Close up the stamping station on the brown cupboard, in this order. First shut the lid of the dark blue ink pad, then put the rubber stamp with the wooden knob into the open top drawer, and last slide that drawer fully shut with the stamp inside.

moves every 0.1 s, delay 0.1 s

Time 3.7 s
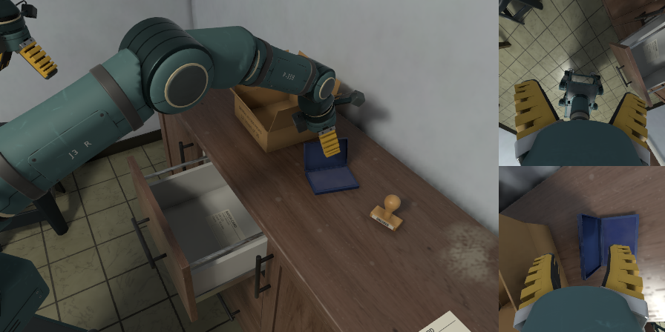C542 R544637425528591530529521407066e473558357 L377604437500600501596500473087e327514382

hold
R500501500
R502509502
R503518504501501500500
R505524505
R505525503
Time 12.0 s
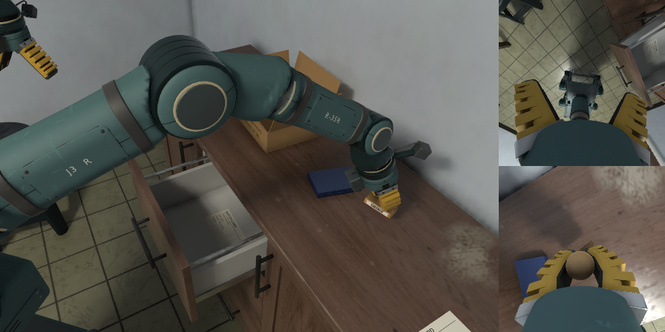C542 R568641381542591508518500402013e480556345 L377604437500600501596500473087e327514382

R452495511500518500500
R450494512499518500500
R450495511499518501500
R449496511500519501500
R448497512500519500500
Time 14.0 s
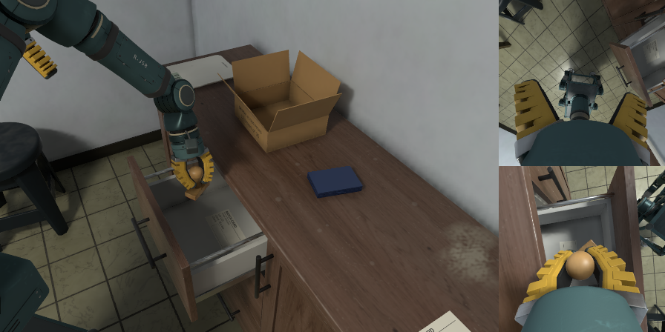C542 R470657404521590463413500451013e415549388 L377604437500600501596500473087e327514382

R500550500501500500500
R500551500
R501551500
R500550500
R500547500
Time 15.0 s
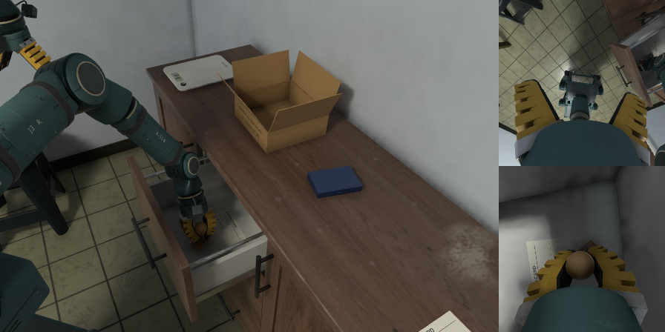C542 R469705404521591463413500451013e421589396 L377604437500600501596500473087e327514382

R500506501
R500502500500500500536
hold
hold
hold
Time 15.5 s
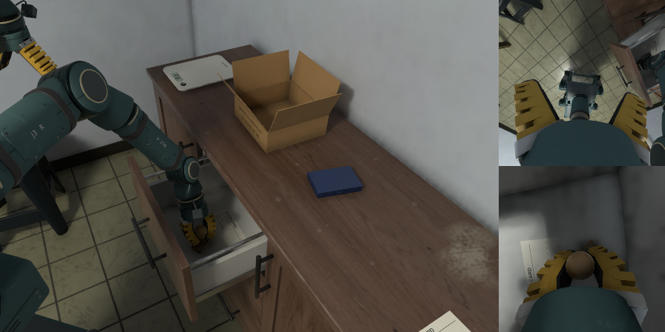C542 R469707404521591463413500451013e421592396 L377604437500600501596500473087e327514382

hold
hold
hold
hold
R500489500
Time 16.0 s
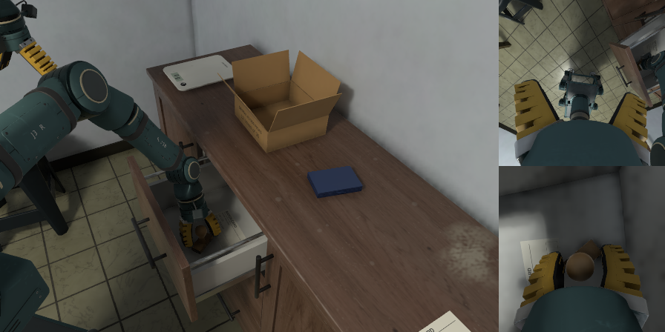C542 R469708404521591463413500451053e421592396 L377604437500600501596500473087e327514382

R500476500
R500462501
R500452500
R501447500
R500447500
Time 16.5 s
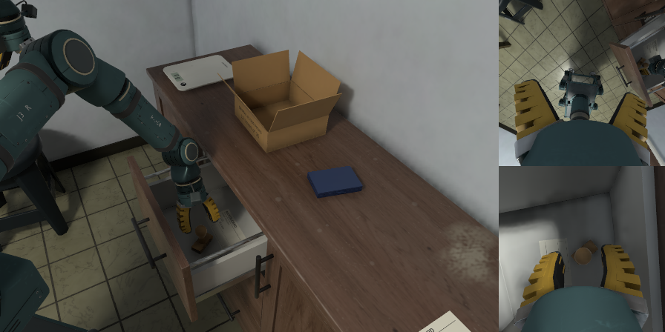C542 R469690404521591464413500451053e419578396 L377604437500600501596500473087e327514382

R498446500e493455490
R495448499e491455487
R487453499502500499500
R478460497504499498460
R470472496509498496460
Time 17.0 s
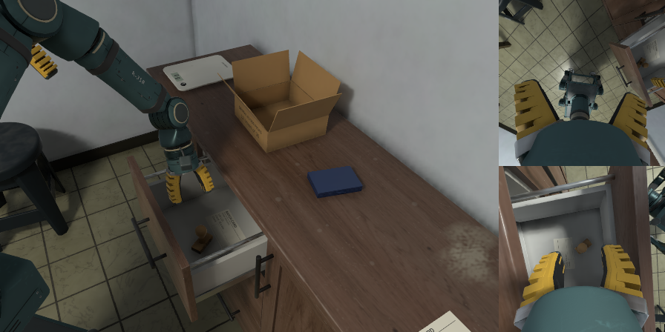C542 R465662403522592466413502451053e414553390 L377604437500600501596500473087e327514382

R465481496514497494460
R459491495516497493500
R454496494517497493460
R451499494517497493478
R452500494516497493500
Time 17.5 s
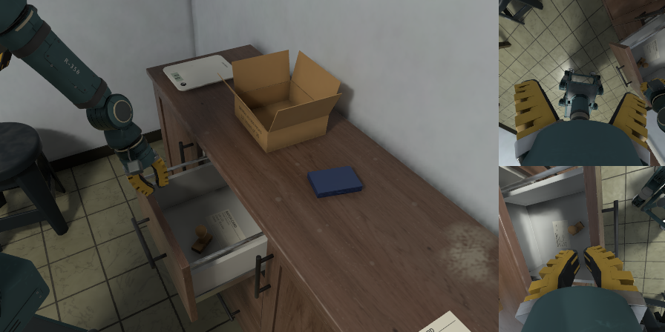C542 R443655401534594494417526450000e394537381 L377604437500600501596500473087e327514382

R459504495516497493500
R467509496515497493500
R475521496512498495500
R483533498509498497500
R494539501507498498500e491539519
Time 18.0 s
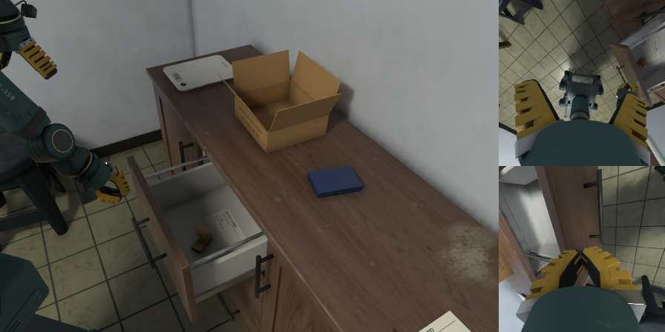C542 R425661398544588519424548456000e371540376 L377604437500600501596500473087e327514382

R503538504506499498500e498540521
R511527506
R516515509
R520509511
R521505512500500499500
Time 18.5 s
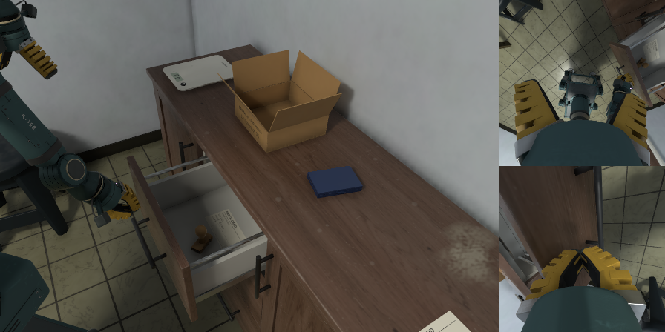C542 R429676402546585526426553458000e372557386 L377604437500600501596500473087e327514382

R524503514502500497500
R529502517503500495500
R537502522504500494500
R541502524505500492500e509522509
R542502525505500491500e506526509
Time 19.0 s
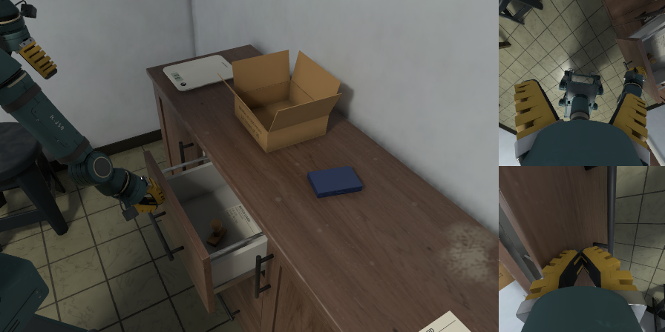C542 R444678410552580529430560461000e380562390 L377604437500600501596500473087e327514382

R541501524505500491500e507526508
R542501525505500491500e510526508
R543501525506500491500e512528508
R539500523505500492500e510526506
R535500521504500492500
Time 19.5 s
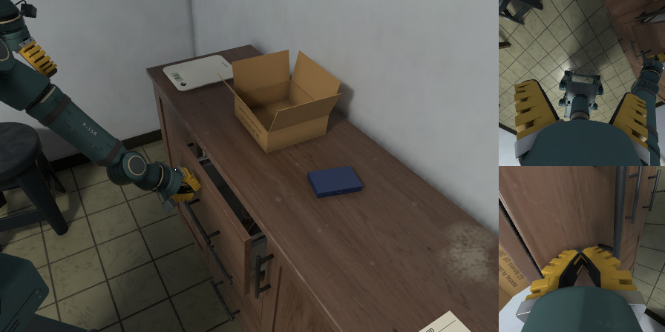C542 R465679422565567536441574467000e384576395 L377604437500600501596500473087e327514382

R525499515503500495500
R517498510502500498500
R511498507501500499500
R509499506
R508500505
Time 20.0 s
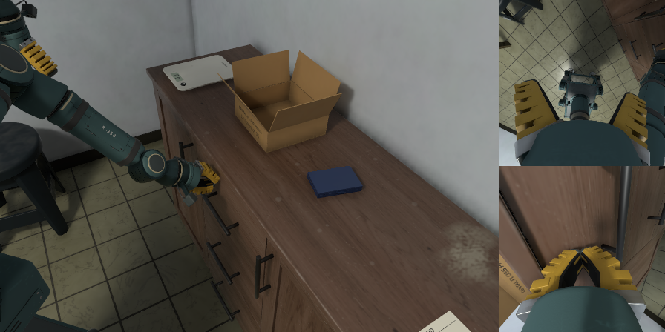C542 R475679428569562538446579470000e389584396 L377604437500600501596500473087e327515382

R509500505
hold
hold
R499498499
R488495493500500500540
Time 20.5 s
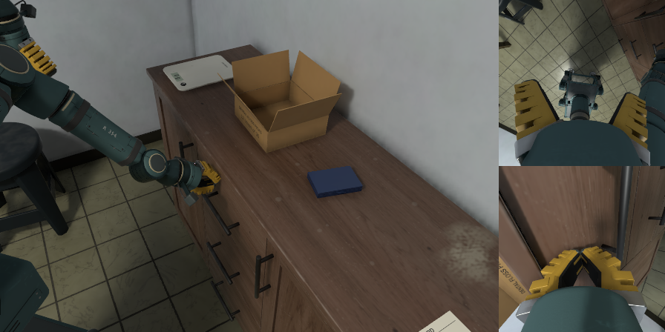C542 R476679428569562539446579470000e390584396 L377604437500600501596500473087e327515382

R471491484500500500540
R460486478500500500540e461485489
R458484476500500500540e459483486
R463483478500500500540e461482484
R471486483500500500540e471487486
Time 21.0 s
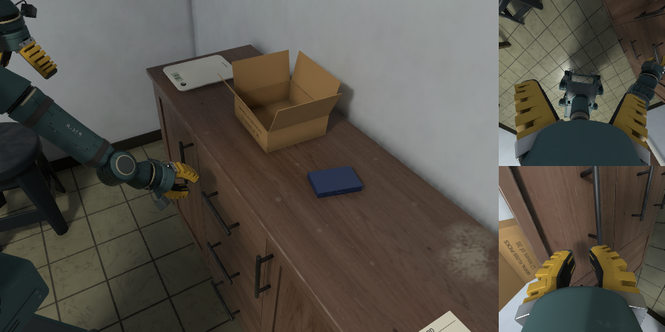C542 R459672419569561539446579470036e375577392 L377604437500600501596500473087e327514382

R481491489499500500540
R491496494499501500528
hold
R500500500500500500500
hold
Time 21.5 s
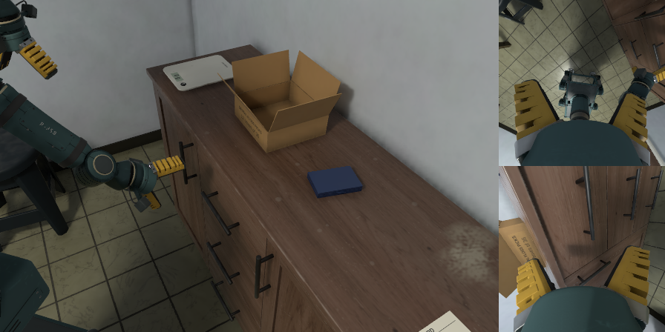C542 R452669414569562538446579470087e366573388 L377604437500600501596500473087e327514382

hold
hold
hold
hold
hold
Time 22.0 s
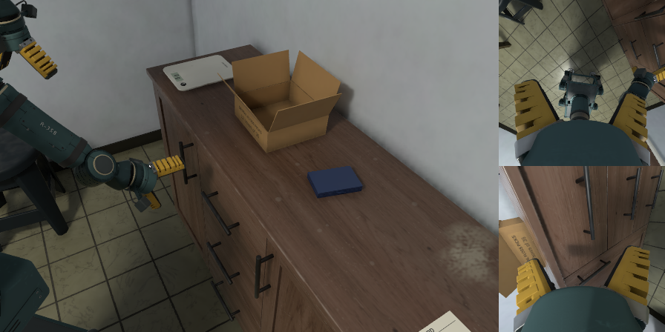C542 R452669415569562539446579470087e366573388 L377604437500600501596500473087e327514382

hold
hold
hold
hold
hold
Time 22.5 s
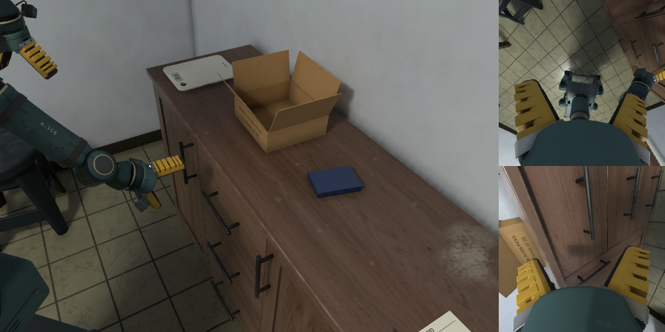C542 R452669415569562539446579470087e366573388 L377604437500600501596500473087e327514382

done
